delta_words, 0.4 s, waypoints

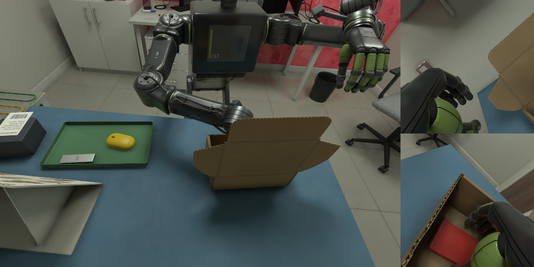R 220 539 394, 3 100 0, 100 -3 6, 69, tips 15 6 125, 21 88 125, 4 90 125, -12 92 122, -27 93 107. L 378 266 431, -6 91 -42, 14 42 90, 33, tips 15 -23 124, 21 -71 126, 4 -71 126, -13 -72 122, -27 -74 109. Base. Camera 1367, 3 73 68, 100 -4 0

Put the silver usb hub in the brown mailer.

R left 20 up 80 cw 1 open 4t500497499i500503500m500501500r500499500l500497502 L right 0 tipaway 0 open 1t500499500i500500500m500500500r500500500l500501500 B500500500
